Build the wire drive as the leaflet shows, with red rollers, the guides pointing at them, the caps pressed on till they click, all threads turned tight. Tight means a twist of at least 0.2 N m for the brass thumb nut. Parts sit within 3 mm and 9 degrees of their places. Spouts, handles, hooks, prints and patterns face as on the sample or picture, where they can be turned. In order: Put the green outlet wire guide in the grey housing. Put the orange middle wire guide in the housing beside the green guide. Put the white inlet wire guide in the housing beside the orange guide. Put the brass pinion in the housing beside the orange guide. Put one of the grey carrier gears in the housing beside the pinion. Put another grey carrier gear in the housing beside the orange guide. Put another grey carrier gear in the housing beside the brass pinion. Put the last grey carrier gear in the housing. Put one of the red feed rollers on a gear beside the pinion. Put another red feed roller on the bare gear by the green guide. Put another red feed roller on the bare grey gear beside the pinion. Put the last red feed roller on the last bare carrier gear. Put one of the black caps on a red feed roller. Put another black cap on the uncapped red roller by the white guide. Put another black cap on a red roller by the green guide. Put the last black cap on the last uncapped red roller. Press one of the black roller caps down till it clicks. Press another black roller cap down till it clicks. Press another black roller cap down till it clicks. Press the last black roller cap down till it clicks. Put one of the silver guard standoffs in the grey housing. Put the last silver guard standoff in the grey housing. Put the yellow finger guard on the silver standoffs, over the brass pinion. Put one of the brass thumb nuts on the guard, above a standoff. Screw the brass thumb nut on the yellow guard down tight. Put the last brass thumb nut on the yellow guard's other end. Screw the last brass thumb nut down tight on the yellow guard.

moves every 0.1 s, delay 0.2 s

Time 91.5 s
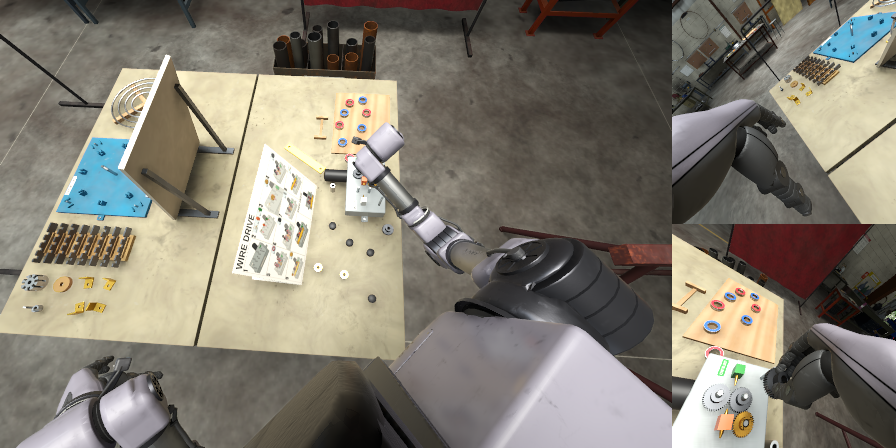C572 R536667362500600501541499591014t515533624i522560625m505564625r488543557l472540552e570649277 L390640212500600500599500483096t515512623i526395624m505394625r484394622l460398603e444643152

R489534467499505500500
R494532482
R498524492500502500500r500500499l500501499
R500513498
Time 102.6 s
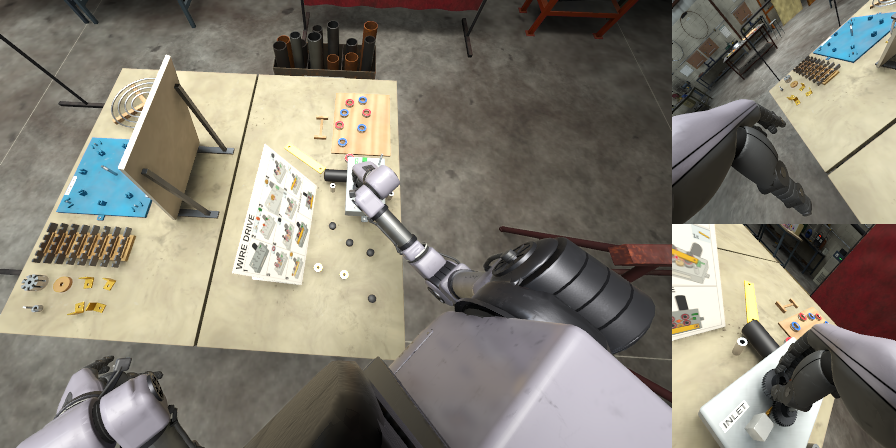C572 R520686348500600500472500596015t514530624i522559625m505560625r488543556l472540551e573652259 L390640212500600500599500483096t515512623i526395624m505394625r484394622l460398603e444643152

R500517500500500499500
R500512500
R500506500
R500502500
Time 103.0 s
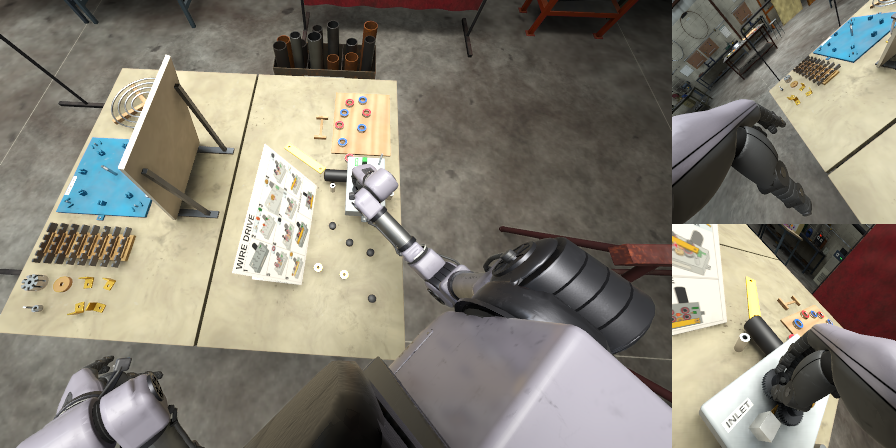C572 R520691348500600500472500596015t514530624i522559625m505560625r488543556l472540551e572652258 L390640212500600500599500483096t515512623i526395624m505394625r484394622l460398603e444643152

hold
hold
Rt502515496i499491497m500493497
Rt501505499i500497499m500498499
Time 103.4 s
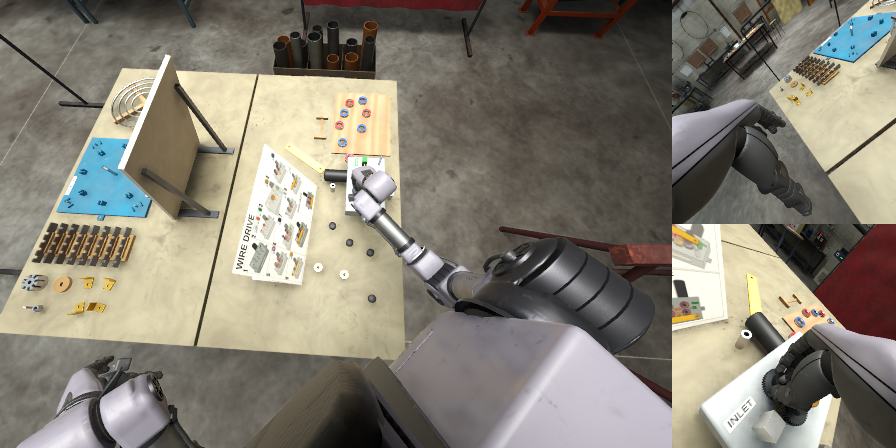C572 R520692348500600500472500596015t514530624i522559625m505560625r488543556l472540551e572652257 L390640212500600500599500483096t515512623i526395624m505394625r484394622l460398603e444643152

Rt500499500i500501500m500501500
hold
R500500500i500501500m500501500
Rt500500499
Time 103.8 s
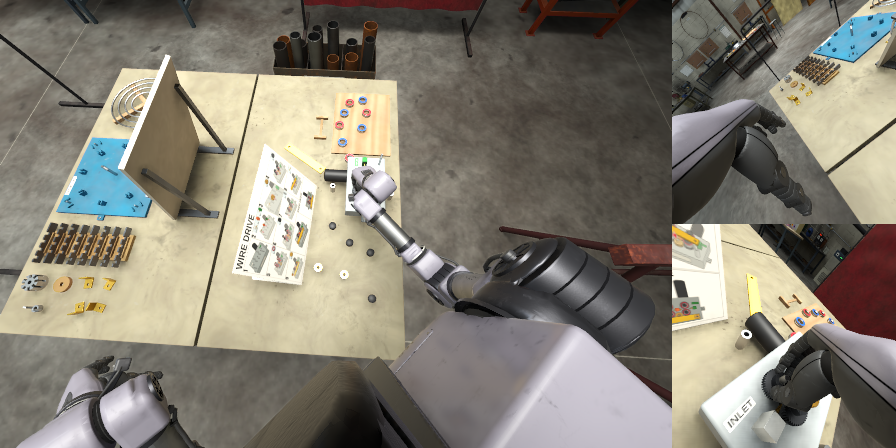C572 R520692348500600500472500596018t514528625i522561626m505562625r488543556l472540551e572652257 L390640212500600500599500483096t515512623i526395624m505394625r484394622l460398603e444643152

Rt500498500i500503500m500503500
Rt500496500i501506500m500505500r500499503l500499502
Rt501497500r500498506l501498505
Rt501499500r500497507l501498506
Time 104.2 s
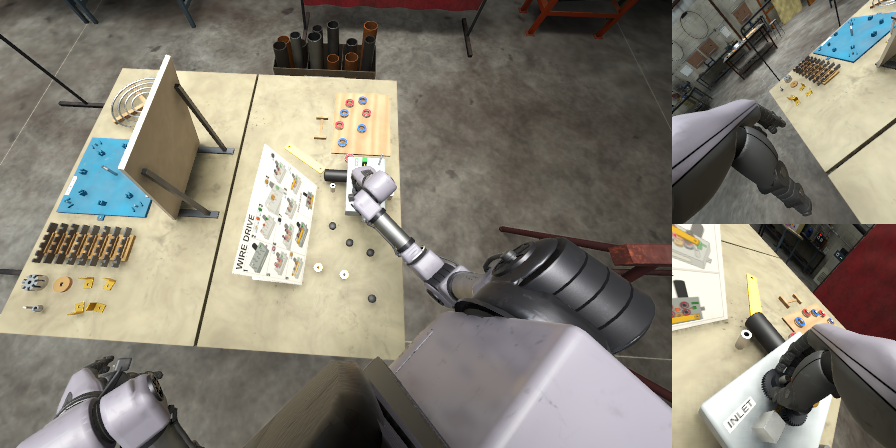C572 R520692348500600500472500596022t514526624i522563626m505564625r488543556l472540551e572652257 L390640212500600500599500483096t515512623i526395624m505394625r484394622l460398603e444643152

R500498500t501502500r500498506l500499505
R500491500t500502500r500499504l500499503
R501481501l500500502
R505471507
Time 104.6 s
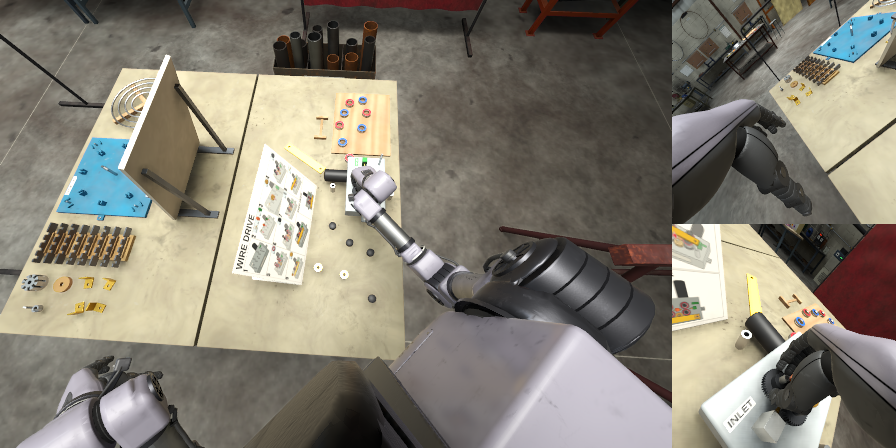C572 R520692348500600500472500596027t515525624i522567626m505567625r489540564l473538558e572652258 L390640212500600500599500483096t515512623i526395624m505394625r484394622l460398603e444643152

R511465514500502500500r500500501l500500501
R520467525500503500500
R528475533500504500500
R533485538500504500500
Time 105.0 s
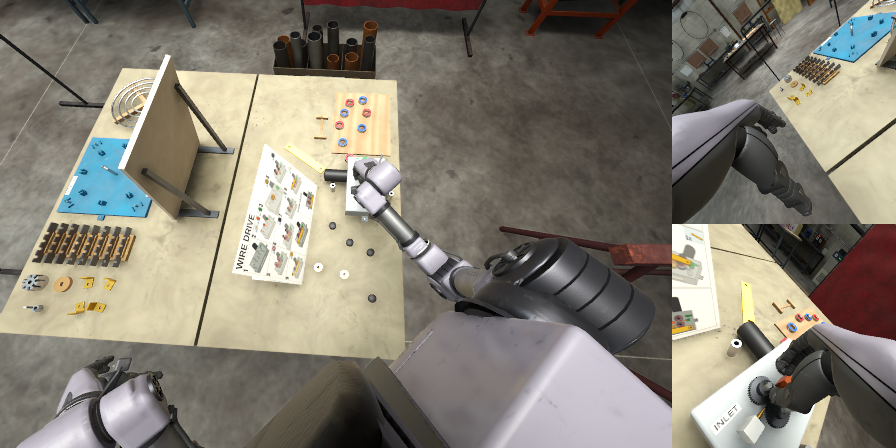C572 R523679352500600500474500596026t515526624i522567626m505567625r489540566l473538559e579650267 L390640212500600500599500483096t515512623i526395624m505394625r484394622l460398603e444643152

R534492540500504500500
R534498540500504500500
R533503540500504500500
R533509539501503500500
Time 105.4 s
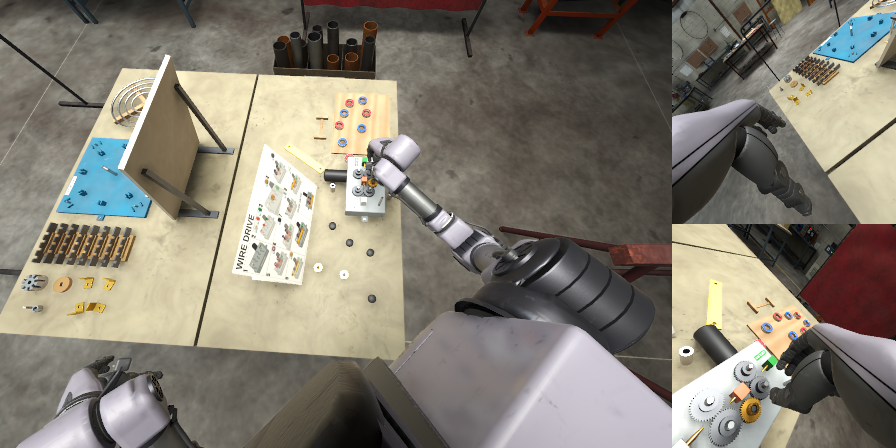C572 R537674368500600500479500598026t515526624i522567626m505567625r489540566l473538559e595640283 L390640212500600500599500483096t515512623i526395624m505394625r484394622l460398603e444643152

R532513538501503500500
R530518534500504500500
R523520528501504500500
R516521519
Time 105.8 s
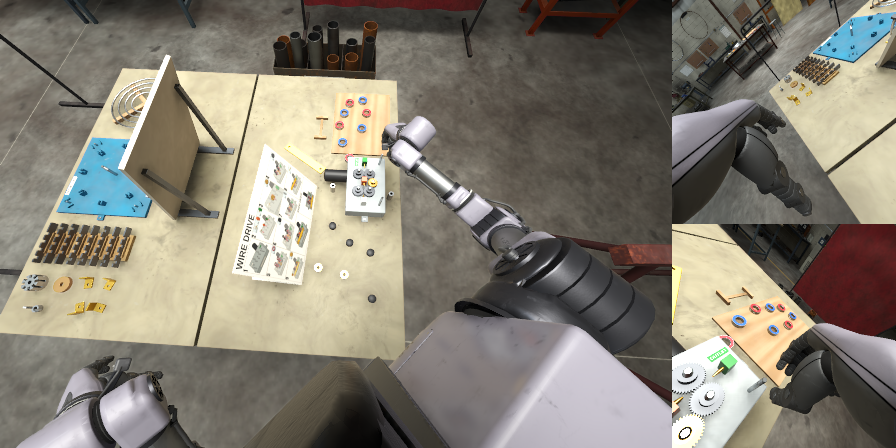C572 R551678384500600500484500599026t515526624i522567626m505567625r489540566l473538559e599633292 L390640212500600500599500483096t515512623i526395624m505394625r484394622l460398603e444643152

R508518509501501500500
R503512502500501500500
hold
R499500500
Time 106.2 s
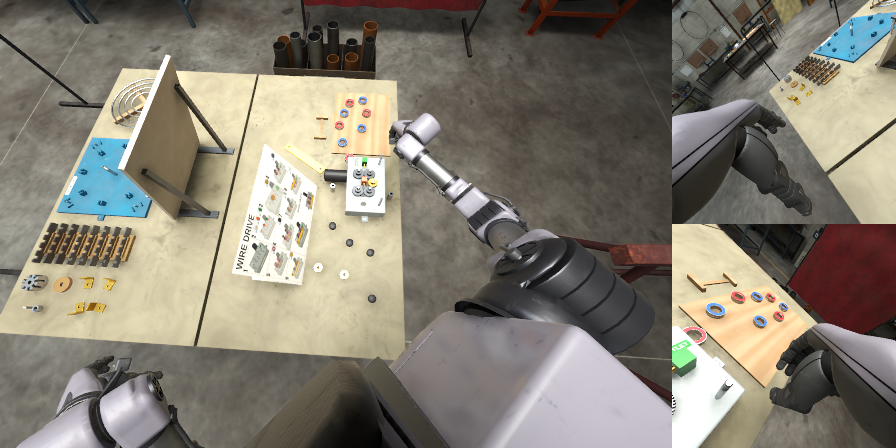C572 R557685391500600500487500599026t515526624i522567626m505567625r489540566l473538559e596633293 L390640212500600500599500483096t515512623i526395624m505394625r484394622l460398603e444643152

hold
B501499501
B505494504
B512485511
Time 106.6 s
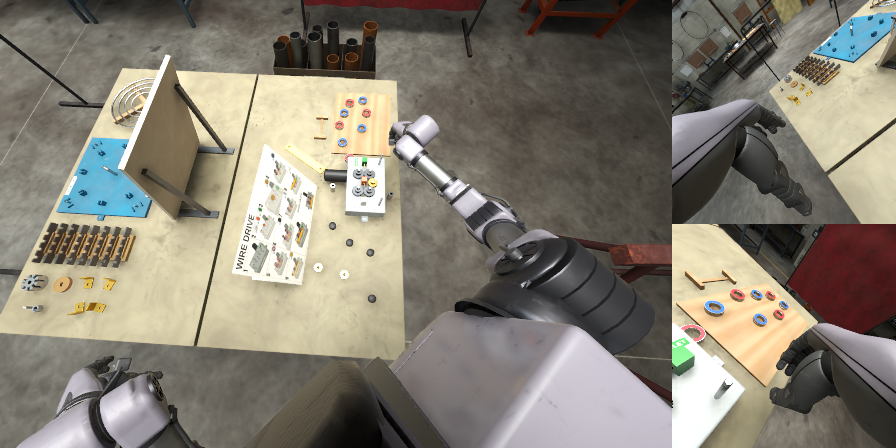C572 R557686391500600500488500599026t515526624i522567626m505567625r489540566l473538559e596634293 L390640212500600500599500483096t515512623i526395624m505394625r484394622l460398603e444643152

R500499502 B521475520
B530467528
B537460534
B542455538
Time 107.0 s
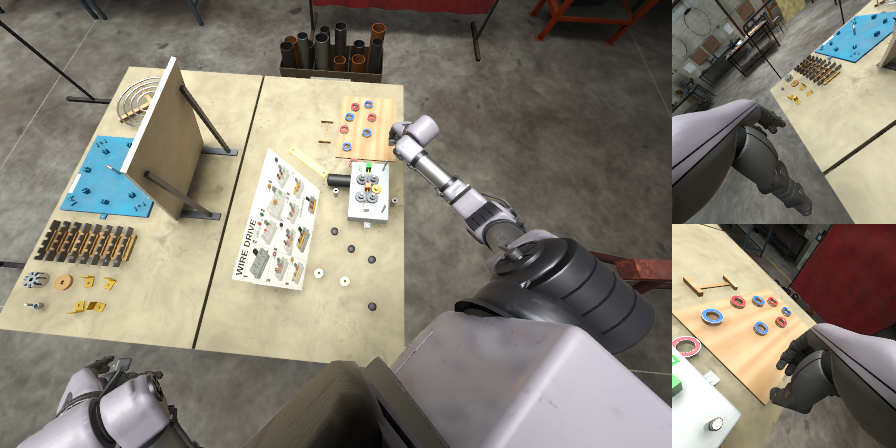C572 R553684398500600500485500599026t515526624i522567626m505567625r489540566l473538559e595632301 L390638215500600500599500486096t515512623i526395624m505394625r484394622l460398603e446641156

B542452540
B541451540
B539453538
B534459533
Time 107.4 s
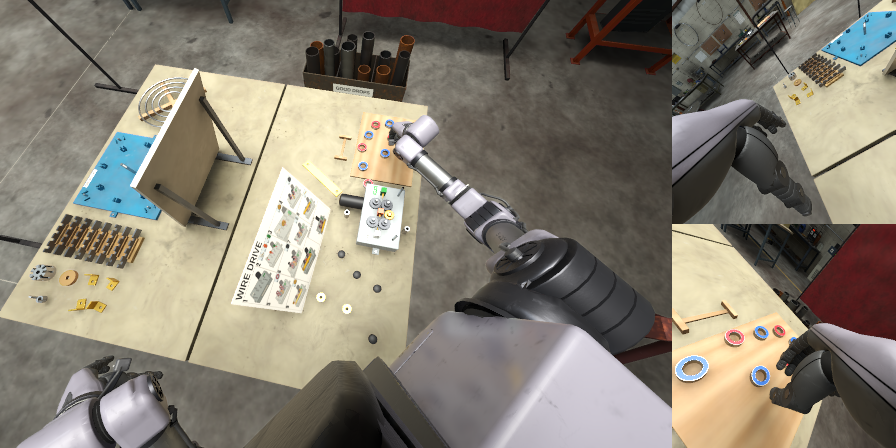C572 R551684398500600500484500599026t515526624i522567626m505567625r489540566l473538559e594632302 L391638214500600500599500487096t515512623i526395624m505394625r484394622l460398603e447641155

B528466528
B521473522
B513484513
hold
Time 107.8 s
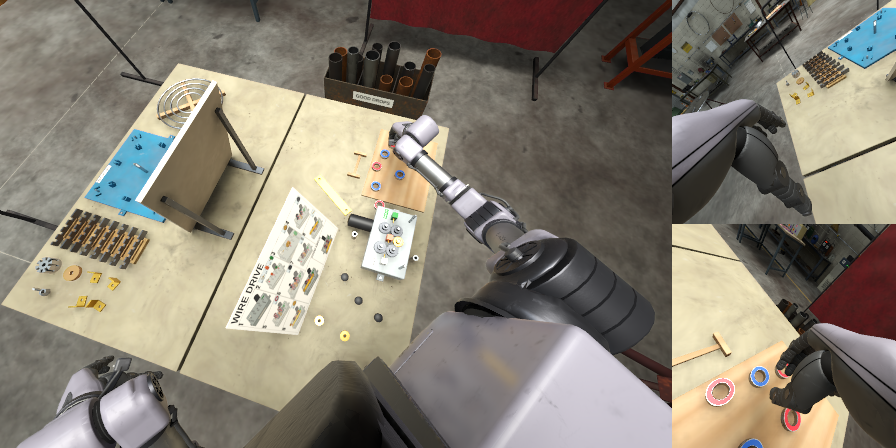C572 R556686395500600500486500599026t515526624i522567626m505567625r489540566l473538559e597634297 L392640214500600500599500484096t515512623i526395624m505394625r484394622l460398603e447643154

hold
hold
hold
hold
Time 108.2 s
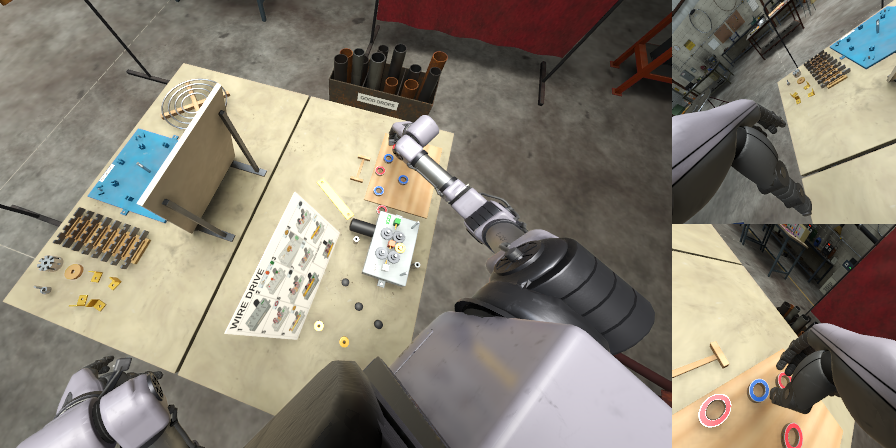C572 R558685389500600500489500599026t515526624i522567626m505567625r489540566l473538559e596632291 L389639212500600500598500482096t515512623i526395624m505394625r484394622l460398603e443641151

hold
hold
Rt500498501i500503501m500499499
Rt500489502i501514502m500488491
Rt500475501i503526501m500481474
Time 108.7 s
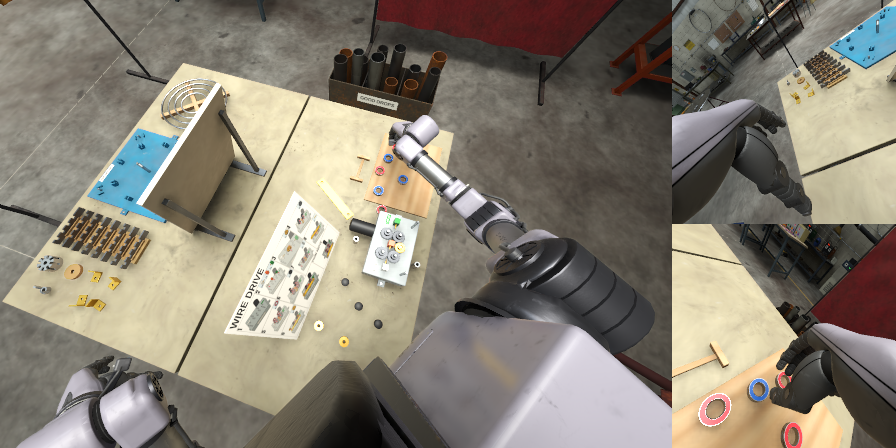C572 R558684389500600500489500599027t515525624i522568626m505567625r489540566l473538559e596632291 L389639212500600500598500482096t515512623i526395624m505394625r484394622l460398603e443641151

Rt500468498i503530498m500479458
Rt500474497i502522497m500489463
Rt500485497m500499480
Rm500500492
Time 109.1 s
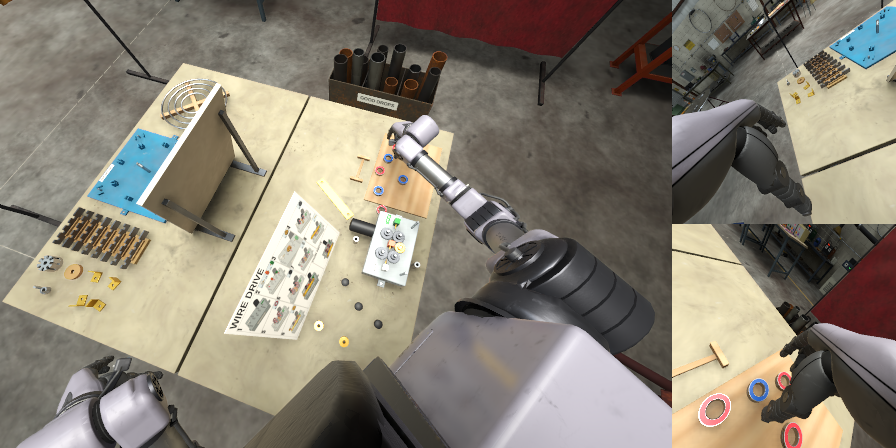C572 R558684389500600500489500599063t515494624i525601626m505543583r489540566l473538559e596632291 L389639212500600500598500482096t515512623i526395624m505394625r484394622l460398603e443641151

Ri500501500m500500497
Rm500499498
hold
Rt500506502i500499501
R504502504500501500500t500510502i499495501
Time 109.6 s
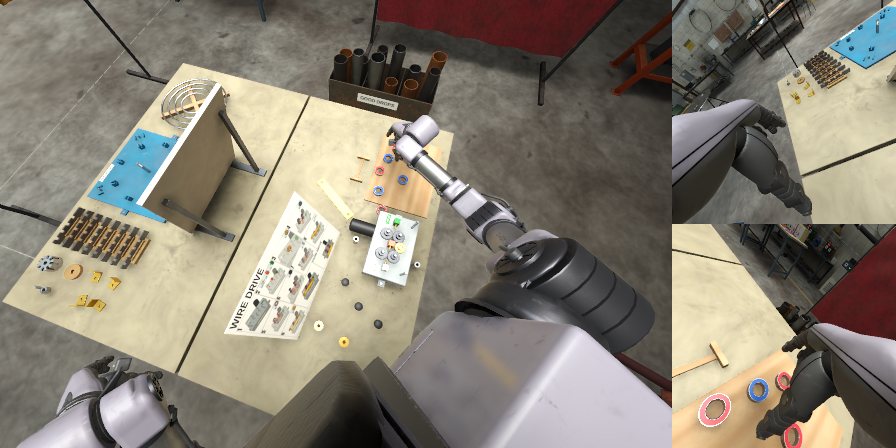C572 R558684389500600500489500599071t515488623i526604625m505543575r489540566l473538559e596632291 L389639212500600500598500482096t515512623i526395624m505394625r484394622l460398603e443641151

R509504510500502500500t500512501i499492500
R516508518500504500500t500512500i499491500
R521513523500505500500t500510500i499491500
R522518524500505500500t500510500i499491500
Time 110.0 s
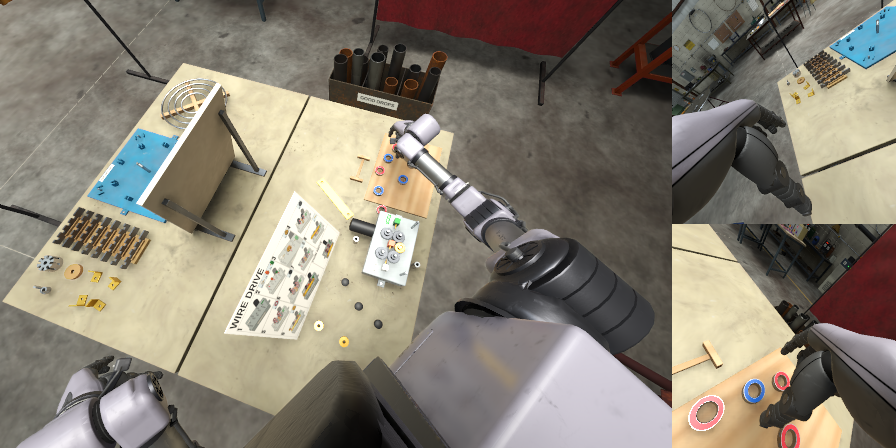C572 R562686393500600500492500600053t515501625i525595626m505543575r489540566l473538559e595632293 L389639212500600500598500482096t515512623i526395624m505394625r484394622l460398603e443641151

R521521523500504500500i499490500
R515520516501503499500t500505500i499491500
R508516509501502499500t500503500i500496500
R503511503t500501500
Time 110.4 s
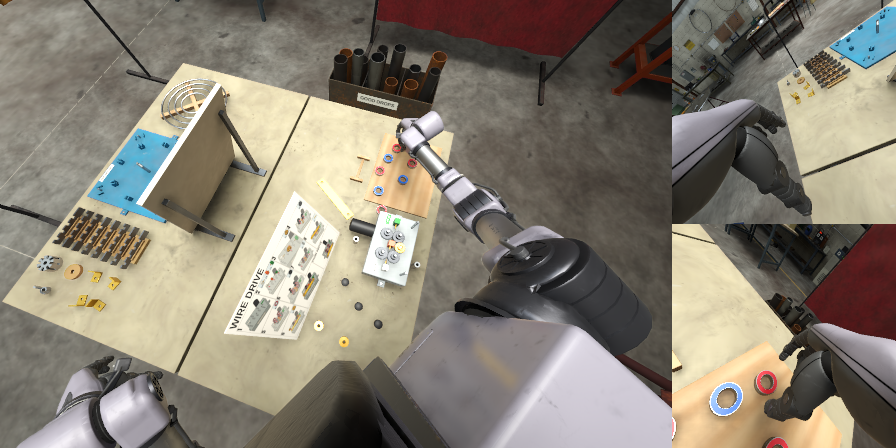C572 R570694402500600500498500600037t515511625i524583626m505543575r489540566l473538559e587630299 L389639213500600500598500482096t515512623i526395624m505394625r484394622l460398603e443641151

Rt500507499i499493499m500500498r500500499l500500499
R500501500t500499500i500498500m500500499r500501500l500499500
Rt500501500i500497500r500501500l500500501
Rt500498500i500502500m500500501r500500501l500500501
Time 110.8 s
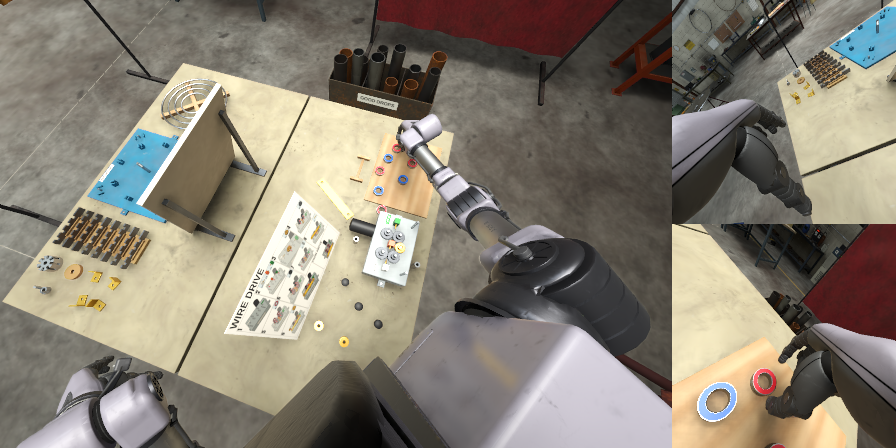C572 R571697403500600500498500600030t515515624i523577625m505543573r489540566l473537559e585631300 L389639212500600500598500482096t515512623i526395624m505394625r484394622l460398603e443641151

hold
Ri500502500
R500500499
hold
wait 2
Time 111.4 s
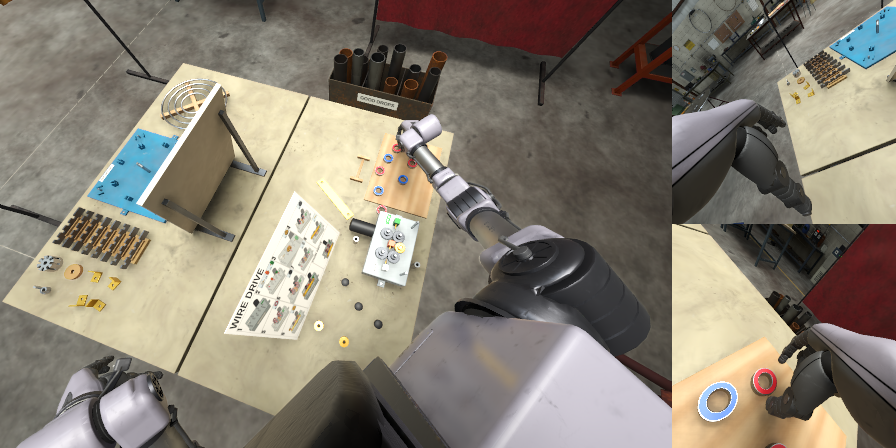C572 R571697403500600500498500600033t515514624i523579625m505543574r489540566l473537560e585631300 L389639212500600500598500482096t515512623i526395624m505394625r484394622l460398603e443641151

R497508500
R494516501
R494517500
R498513500
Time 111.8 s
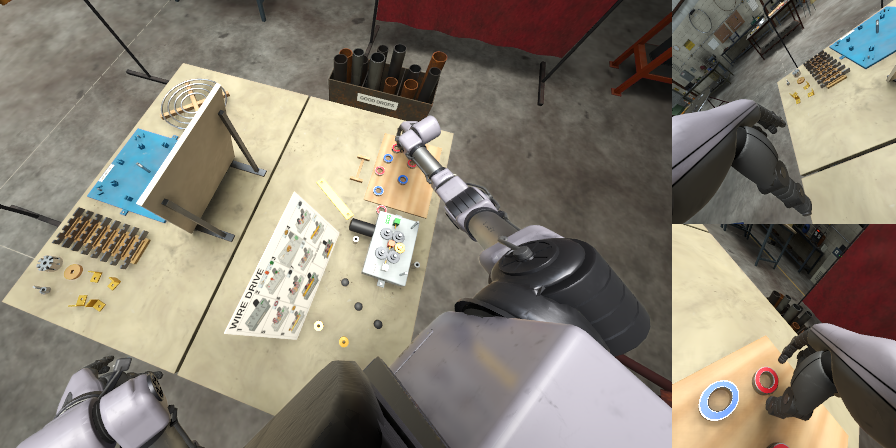C572 R570700403500600500498500600033t515514624i523579625m505543574r489540566l473537560e582631300 L389639212500600500598500482096t515512623i526395624m505394625r484394622l460398603e443641151

R501509500500501500500
R500506500
R499503500
hold
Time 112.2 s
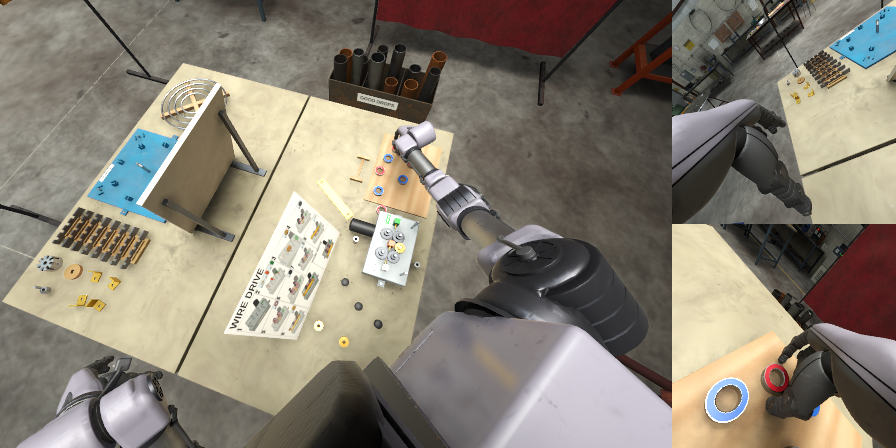C572 R569704403500600500499500600033t515513624i523579625m505543574r489540566l473537560e579632301 L389639212500600500598500482096t515512623i526395624m505394625r484394622l460398603e443641151

hold
Rt500502500i500498500
Rt500505500i500495500
hold
Rt500504500i500495500
Rt500504500i500495500
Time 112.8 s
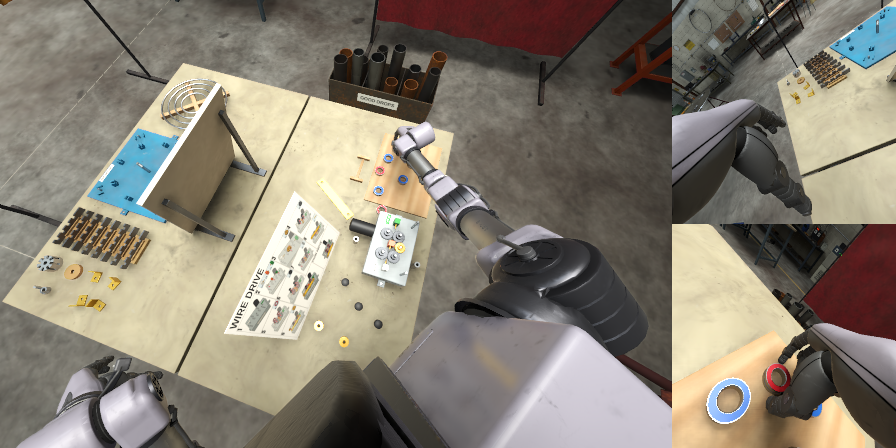C572 R569705403500600500499500600028t515516624i523576626m505543574r489540566l473537560e578632301 L389639212500600500598500482096t515512623i526395624m505394625r484394622l460398603e443641151

Ri500495500
Rt500504500i500501500
Rt500502500i500497500r500500499l500500499
Rt500507499i499492498m500500498r500500498l500500498
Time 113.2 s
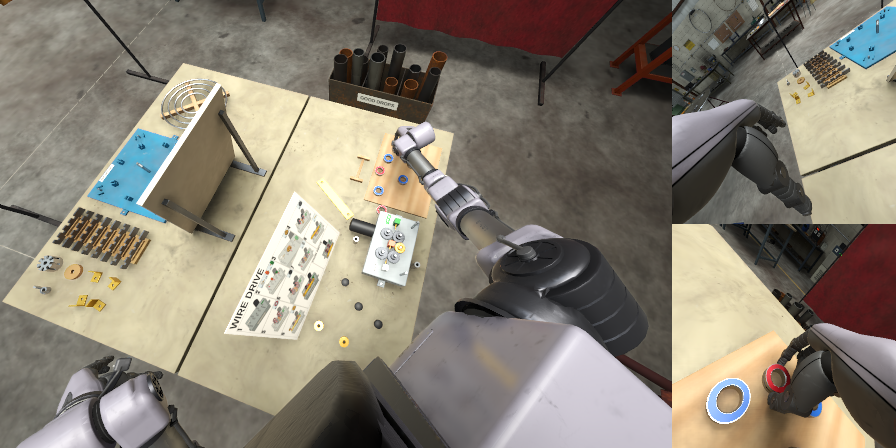C572 R569705403500600500499500600023t515520624i523572626m505543574r489540566l473537560e578632301 L389639212500600500598500482096t515512623i526395624m505394625r484394622l460398603e443641151

Rt501511498i499486497m500500497r500500497l500500497
R500499500t501512498m500500497r500500497
R500492500t502513497i499487497m500500497r500500497l500500498
R500483499m500500497r500500497l500500498
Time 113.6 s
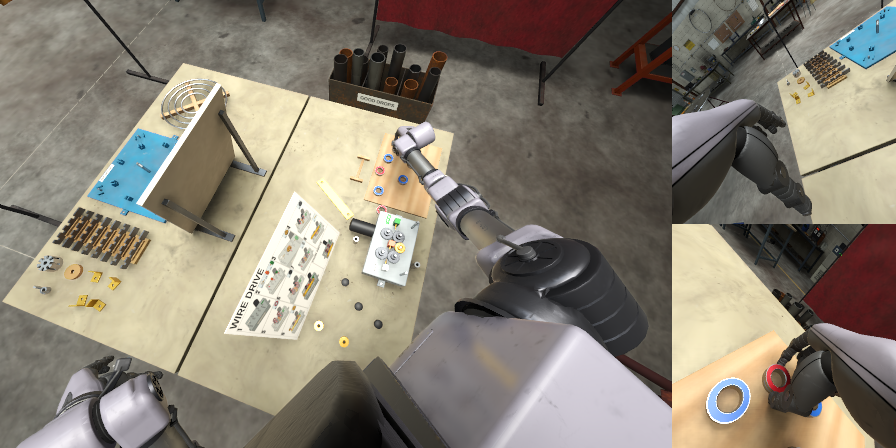C572 R569705403500600500499500600021t514521624i523571625m505543572r489540564l473537557e578632301 L389639212500600500598500482096t515512623i526395624m505394625r484394622l460398603e443641151

R500474493500502500500m500500497r500500497l500500498
R499468483500505500500m500500497r500500497l500500498
R498468472500507500500
R497471463499508500500t503513498m500500497r500501497l500501498
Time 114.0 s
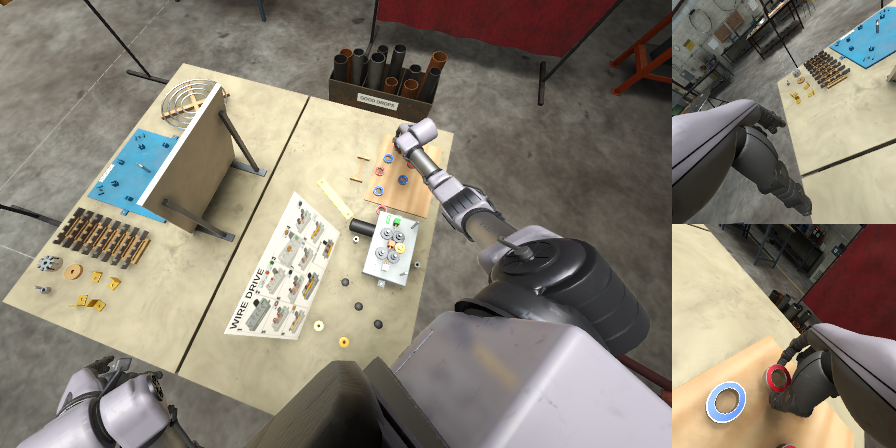C572 R569696401500600500501500600021t514521624i523571625m505543568r489540560l473537555e588632297 L389639213500600500598500482096t515512623i526395624m505394625r484394622l460398603e443641151

R497478461499508501500
R497484464499507501500m500500497l500501498
R498491473499506500500m500501498r500501499
R498494482499505500500
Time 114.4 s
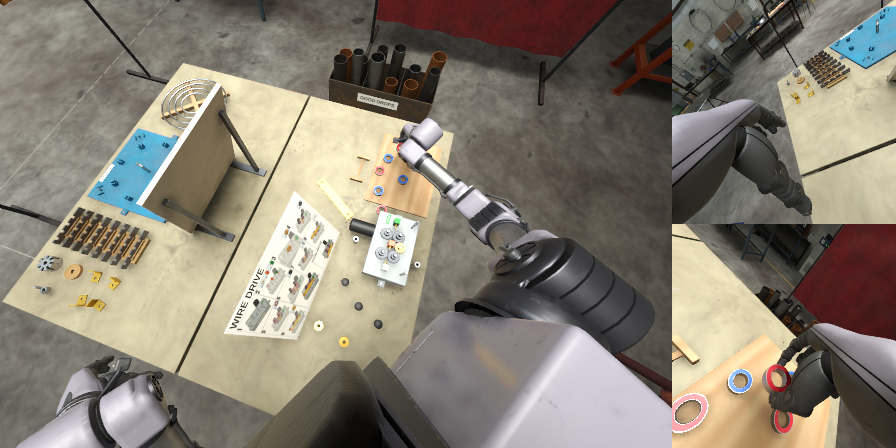C572 R568685386500600500513500599021t514521624i523571625m505543565r488541557l473538553e603631287 L389639212500600500598500482096t515512623i526395624m505394625r484394622l460398603e443641151

R499498491500503500500m500501499r500502499l500501499
hold
hold
hold
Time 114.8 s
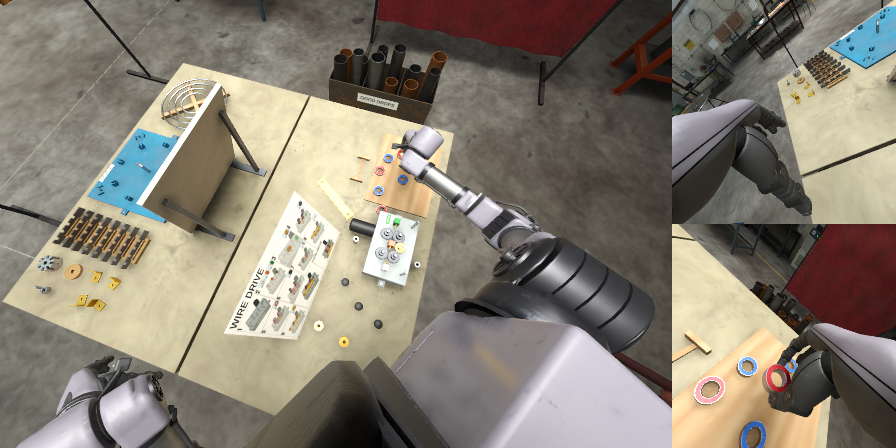C572 R567683380500600500519500598022t514521624i523571625m505545563r488543556l472539551e605631284 L389639212500600500598500482096t515512623i526395624m505394625r484394622l460398603e443641151

B497504500
B490513500
B484521501
B483523501
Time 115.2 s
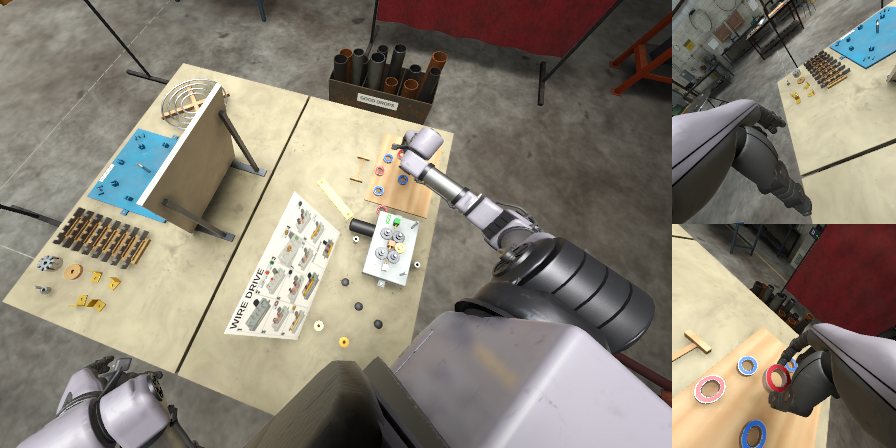C572 R567683379500600500518500598022t514521624i523571625m505545563r488543556l472540551e605631282 L389639212500600500598500482096t515512623i526395624m505394625r484394622l460398603e443641149

B489515501
hold
hold
hold
